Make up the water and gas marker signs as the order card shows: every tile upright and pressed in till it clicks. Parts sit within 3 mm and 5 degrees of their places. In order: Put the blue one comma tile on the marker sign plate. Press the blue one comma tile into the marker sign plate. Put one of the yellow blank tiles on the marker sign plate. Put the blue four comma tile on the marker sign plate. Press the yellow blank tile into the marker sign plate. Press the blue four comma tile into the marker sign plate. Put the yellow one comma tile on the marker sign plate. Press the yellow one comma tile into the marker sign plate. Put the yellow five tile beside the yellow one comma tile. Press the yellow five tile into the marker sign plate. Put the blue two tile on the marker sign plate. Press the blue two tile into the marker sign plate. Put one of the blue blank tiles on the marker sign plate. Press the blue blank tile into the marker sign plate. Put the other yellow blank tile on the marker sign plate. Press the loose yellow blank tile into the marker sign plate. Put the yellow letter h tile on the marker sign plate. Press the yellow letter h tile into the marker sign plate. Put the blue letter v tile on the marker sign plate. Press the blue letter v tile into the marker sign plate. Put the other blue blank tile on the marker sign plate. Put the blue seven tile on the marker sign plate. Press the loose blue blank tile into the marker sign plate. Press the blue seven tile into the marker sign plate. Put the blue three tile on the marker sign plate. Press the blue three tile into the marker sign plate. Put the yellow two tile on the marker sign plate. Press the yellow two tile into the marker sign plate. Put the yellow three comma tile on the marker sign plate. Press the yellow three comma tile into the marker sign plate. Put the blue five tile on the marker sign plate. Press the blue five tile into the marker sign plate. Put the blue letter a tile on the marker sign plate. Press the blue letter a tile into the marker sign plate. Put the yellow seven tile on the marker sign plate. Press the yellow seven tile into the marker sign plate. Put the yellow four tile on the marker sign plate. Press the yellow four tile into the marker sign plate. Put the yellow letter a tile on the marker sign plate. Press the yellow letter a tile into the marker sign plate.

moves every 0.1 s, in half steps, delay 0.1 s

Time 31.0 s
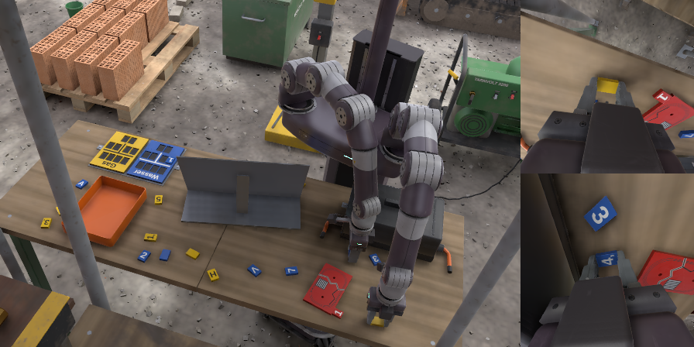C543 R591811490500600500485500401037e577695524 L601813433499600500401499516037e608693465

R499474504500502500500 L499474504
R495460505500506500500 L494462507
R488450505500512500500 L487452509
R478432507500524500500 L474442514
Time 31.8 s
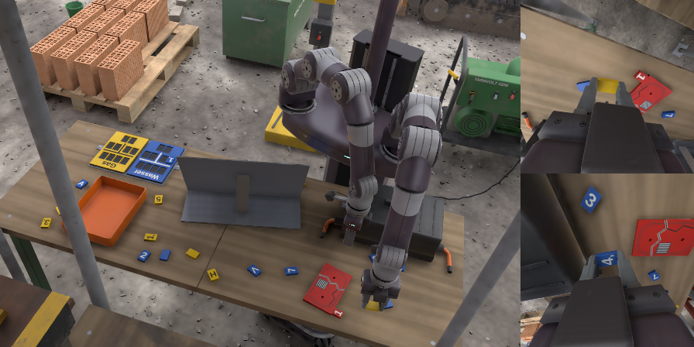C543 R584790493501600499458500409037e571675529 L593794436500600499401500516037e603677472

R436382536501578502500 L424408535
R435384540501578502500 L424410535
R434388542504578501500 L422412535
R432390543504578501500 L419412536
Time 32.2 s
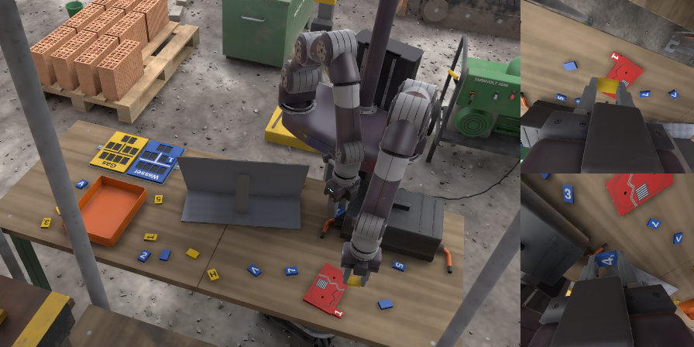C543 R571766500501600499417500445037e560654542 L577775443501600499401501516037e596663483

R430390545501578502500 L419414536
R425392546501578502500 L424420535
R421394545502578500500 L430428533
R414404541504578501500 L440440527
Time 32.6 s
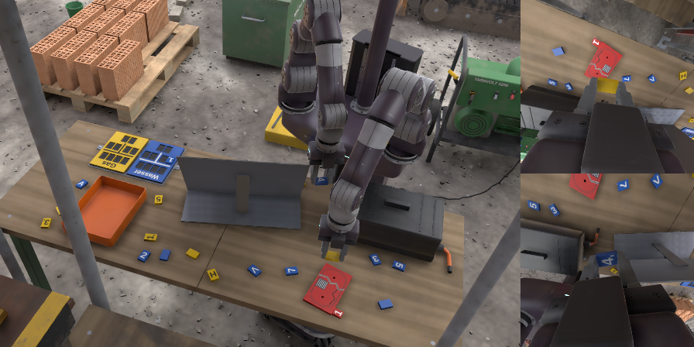C543 R556743509501600499400501498037e550640561 L560758451500600499401500516037e591654494

R402418538503578503500 L449452523
R385450532501578502500 L461472515
R373480531501578502500 L472488512
R370494537501578502500 L486500507
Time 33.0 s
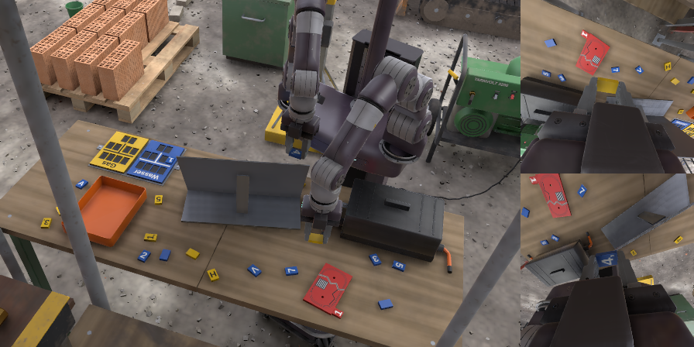C543 R536727517501600499415501552037e544634576 L550748455500600500401500516037e588652499

R372496545501578502500 L495504503
R381496550501578502500
R392494548503576503500
R410496542503566505500
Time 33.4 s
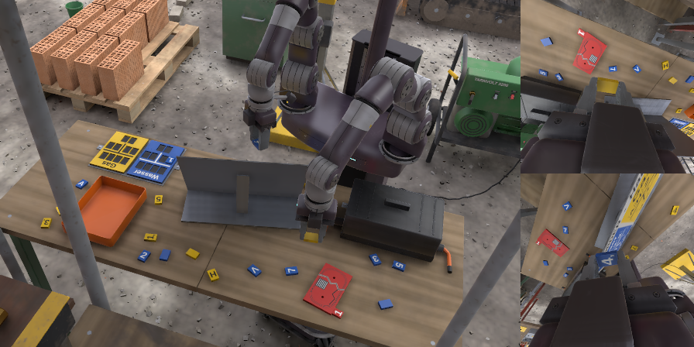C543 R510726526502600499456502590037e538634578 L547748456500600500401500516037e587652499

R426500536501554504500
R446506526501538502500
R463508518501526502500
R479508509501514502500
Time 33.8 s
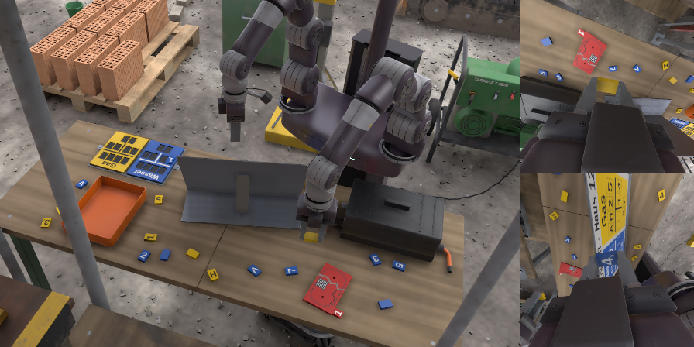C543 R494726534501600500494500600037e534635578 L547748456500600500401500516037e587652499

R492506506500506500500
hold
R501500502
L501500502
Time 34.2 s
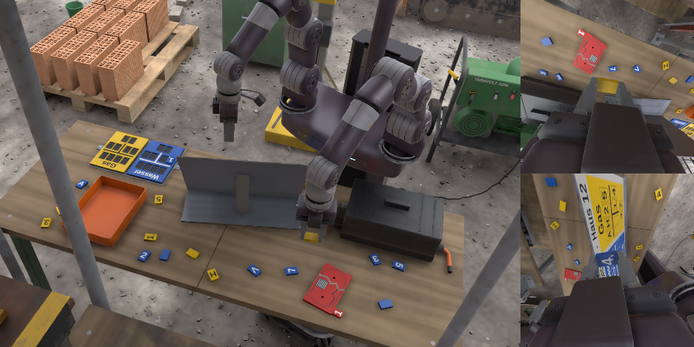C543 R491728535501600500501500600037e532635577 L547748456500600500401500516037e587652499

hold
hold
hold
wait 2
R506498501 L504498501
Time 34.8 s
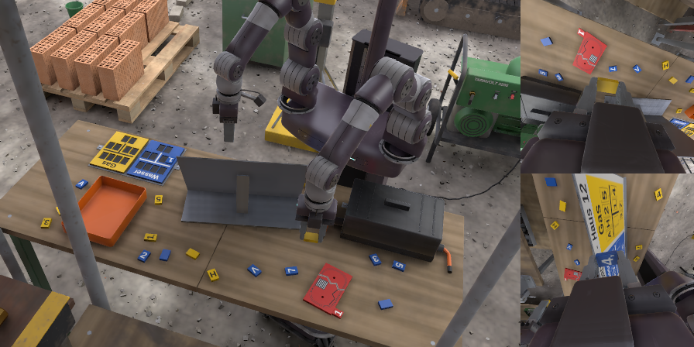C543 R491728535501600500501500600037e532636577 L547748456500600500401500516037e587652499

hold
L504498501
hold
hold
hold
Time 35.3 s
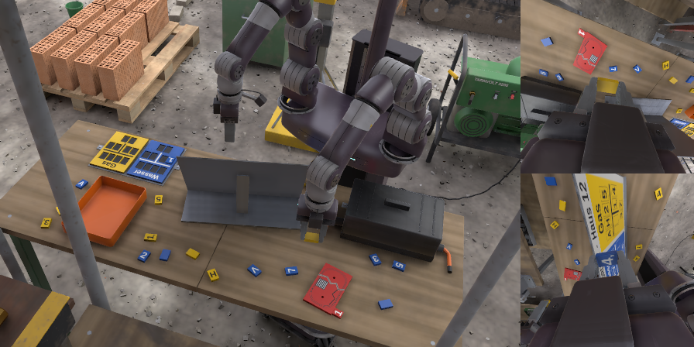C543 R492728535501600500501500600037e532635578 L548748456500600500401500517037e588652499

B501496499
B503489497
B506481494
B508474491
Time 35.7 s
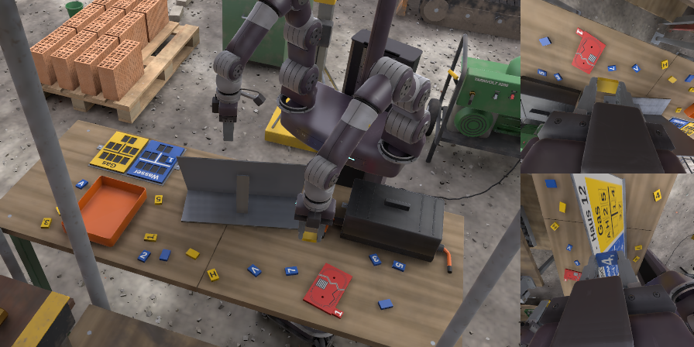C543 R490727536500600500502500600037e530635578 L545748457500600500401499517037e585652500

B510466489
B511459487
B513453485
B515447483
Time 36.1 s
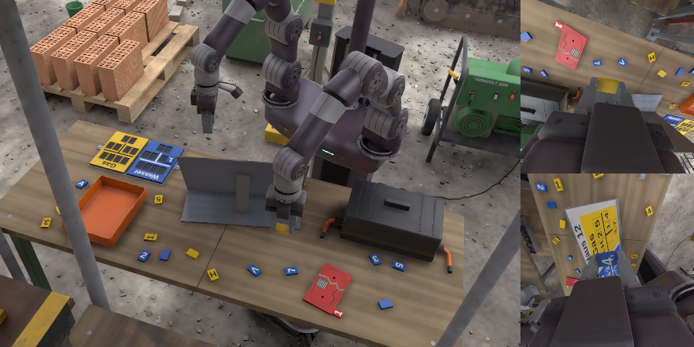C543 R473728545500600500505500600037e517635585 L526749464500600500402500520037e570653505

B516442481
B517438480
B518435478
B519432478
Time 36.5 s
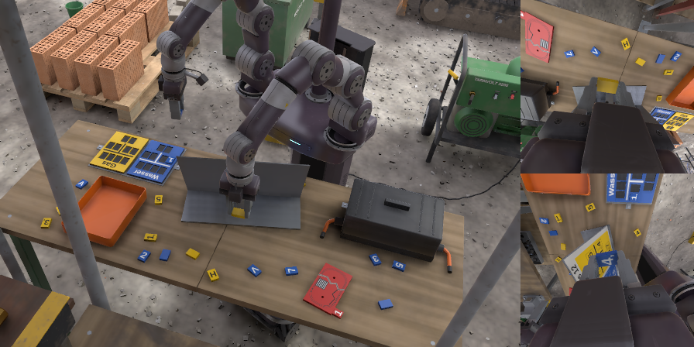C543 R447728562500600500511500599037e494635599 L495748478500600500403500526037e543652515

B519430477
B520429477
B520429477
B519431478
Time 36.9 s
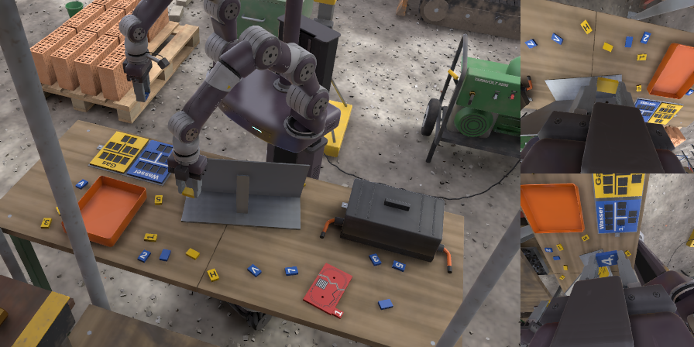C543 R417728583501600500517500598037e468635616 L460748496500600500405500532037e510652530

B518433478
B518436479
B517439480
B516444482
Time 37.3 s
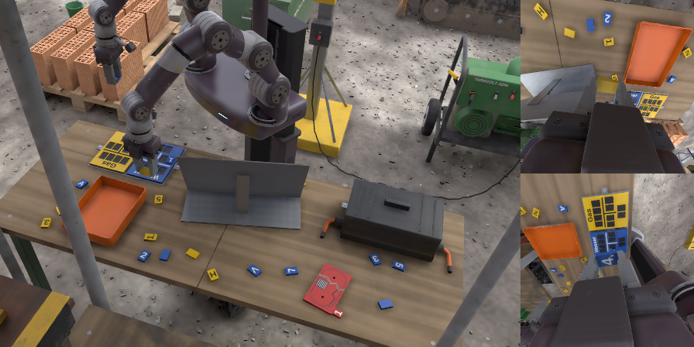C543 R391728605501600500524500597037e443635635 L428748516500600500408500538037e480652547

B514449484
B513455485
B511461487
B509469490
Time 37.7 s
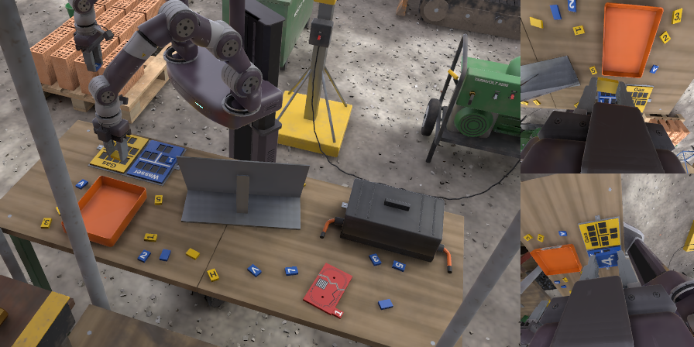C543 R372728623501600500528500596037e425635651 L405748532500600500410500543037e457652561

B507476492
B505484495
B502491497
hold
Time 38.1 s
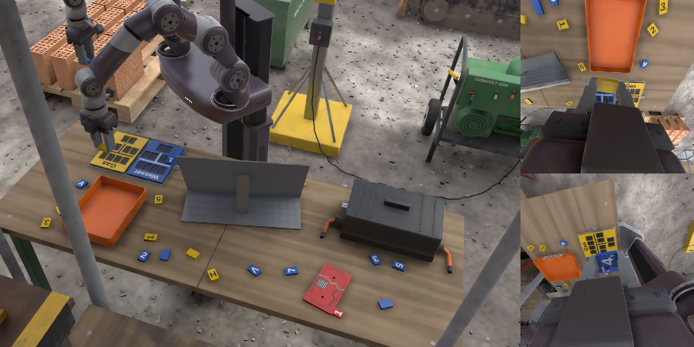C543 R364728631501600500530500595037e416635659 L394748539500600500410500545037e446653568

hold
hold
hold
hold
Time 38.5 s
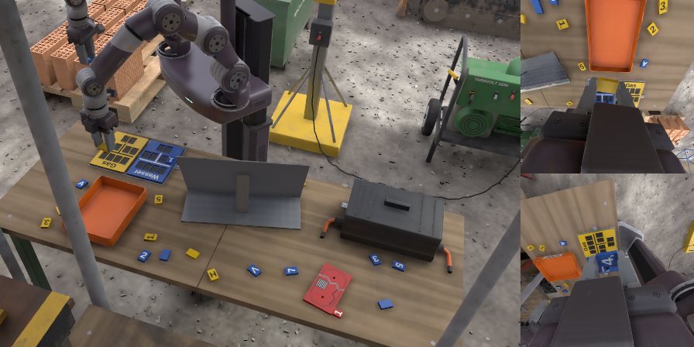C543 R365727631500600500530500595037e416635660 L396748539500600500411500545037e446652568

hold
hold
hold
hold
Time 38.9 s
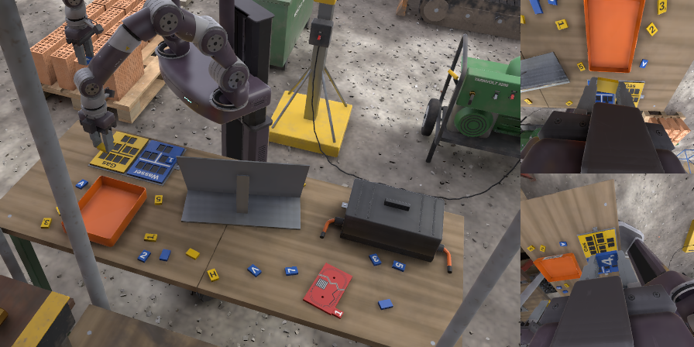C543 R364728631501600500530500595037e416635660 L395748539500600500411500545037e446652568

hold
L502488509500504500500
L500484518500508500500
L501500537500518500500
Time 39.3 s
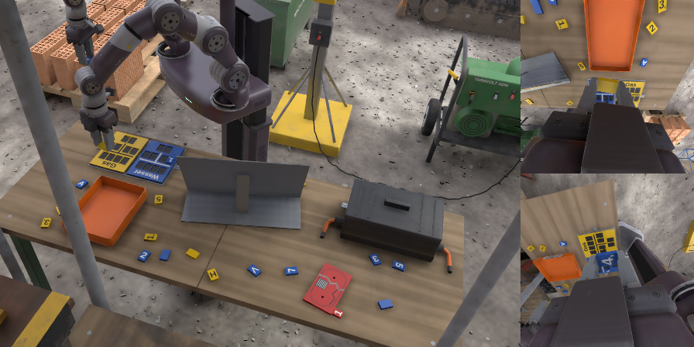C543 R364728631501600500530500595037e416635660 L395747540500600500411500546037e446652569

L503528556500528500500
L505554575500542500500
L504568587502552500500
L503578597502556500500
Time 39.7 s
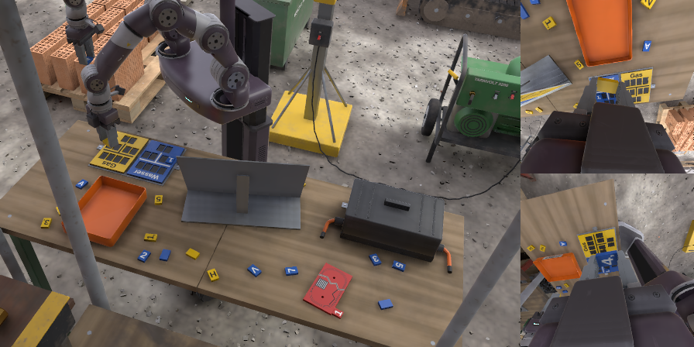C543 R364728631500600500530500595037e416635660 L395755553500600500425501566037e445652574

L502582601501558502500
L502586603501558502500
L504588604502558500500
L504592602502558500500
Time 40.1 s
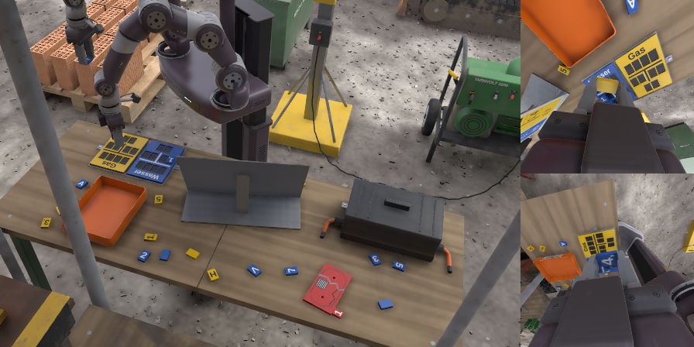C543 R364728631501600500530500595037e416635660 L396773574501600500459501591037e438658582

L503592599501560502500
L502586593501560502500
L502578585502558500500
L502568570502550500500
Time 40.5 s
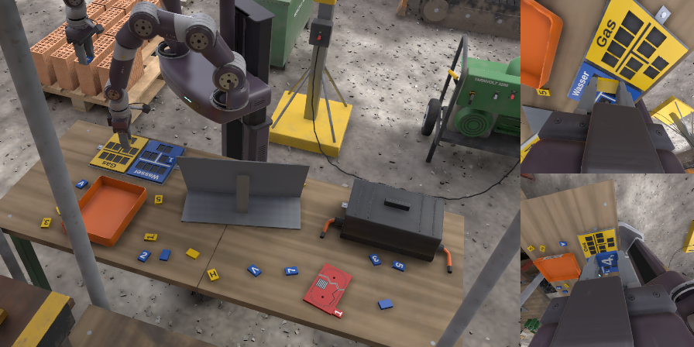C543 R364728631501600500530500595037e416635660 L396792595501600499501501600037e428670593

L503558554501540502500
L502546535501530502500
L501534521501520502500
L500520508502510500500
